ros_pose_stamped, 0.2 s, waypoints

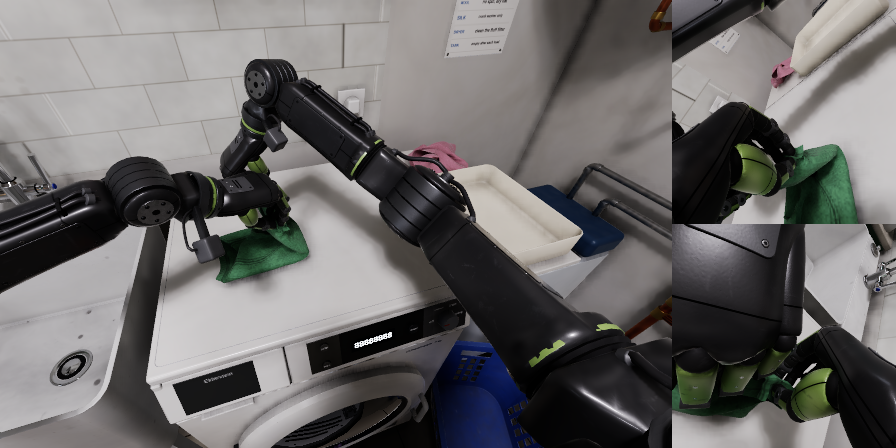R 614 -24 965, 16 -24 -96, 8 97 -23, 2, tips 15 41 122, 21 58 125, 4 59 124, -12 55 122, -28 57 109. L 515 -39 963, 30 -21 -93, -31 90 -30, 0, tips 16 -44 121, 21 -58 124, 4 -58 124, -12 -56 122, -27 -58 109. Base. Head -18 42. Camera 104 -25 1318, 71 -23 -67, -31 -95 0
right_pose: {position: {x: 0.6145, y: -0.0239, z: 0.9648}, orientation: {x: 0.029, y: 0.989, z: -0.118, w: 0.087}}
right_gripper: {position: 0.0025}
right_thumb: {thumb_x: 0.0152, thumb_y: 0.0408, thumb_z: 0.1221}
right_index: {index_x: 0.0212, index_y: 0.0578, index_z: 0.1248}
right_middle: {middle_x: 0.0040, middle_y: 0.0587, middle_z: 0.1244}
right_ring: {ring_x: -0.0122, ring_y: 0.0550, ring_z: 0.1216}
right_little: {little_x: -0.0276, little_y: 0.0570, little_z: 0.1091}
left_pose: {position: {x: 0.5151, y: -0.0394, z: 0.9625}, orientation: {x: -0.177, y: 0.967, z: -0.133, w: 0.130}}
left_gripper: {position: 0.0000}
left_thumb: {thumb_x: 0.0160, thumb_y: -0.0442, thumb_z: 0.1212}
left_index: {index_x: 0.0213, index_y: -0.0584, index_z: 0.1241}
left_middle: {middle_x: 0.0039, middle_y: -0.0575, middle_z: 0.1239}
left_ring: {ring_x: -0.0124, ring_y: -0.0557, ring_z: 0.1217}
left_little: {little_x: -0.0273, little_y: -0.0576, little_z: 0.1092}
base: {forward: 0.0000, left: 0.0000, turn_left: 0.000}
head: {pan: -0.315, tilt: 0.732}

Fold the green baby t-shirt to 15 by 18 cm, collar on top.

right_pose: {position: {x: 0.6112, y: 0.0069, z: 0.9440}, orientation: {x: 0.027, y: 0.985, z: -0.140, w: 0.093}}
right_gripper: {position: 0.0000}
right_thumb: {thumb_x: 0.0166, thumb_y: 0.0486, thumb_z: 0.1192}
right_index: {index_x: 0.0209, index_y: 0.0520, index_z: 0.1227}
right_middle: {middle_x: 0.0041, middle_y: 0.0576, middle_z: 0.1237}
right_ring: {ring_x: -0.0122, ring_y: 0.0552, ring_z: 0.1216}
right_little: {little_x: -0.0275, little_y: 0.0571, little_z: 0.1091}
left_pose: {position: {x: 0.5126, y: -0.0111, z: 0.9424}, orientation: {x: -0.177, y: 0.966, z: -0.135, w: 0.129}}
left_gripper: {position: 0.0005}
left_thumb: {thumb_x: 0.0160, thumb_y: -0.0487, thumb_z: 0.1194}
left_index: {index_x: 0.0210, index_y: -0.0553, index_z: 0.1230}
left_middle: {middle_x: 0.0040, middle_y: -0.0571, middle_z: 0.1235}
left_ring: {ring_x: -0.0124, ring_y: -0.0560, ring_z: 0.1217}
left_little: {little_x: -0.0272, little_y: -0.0575, little_z: 0.1092}
base: {forward: 0.0002, left: 0.0001, turn_left: 0.000}
head: {pan: -0.320, tilt: 0.735}
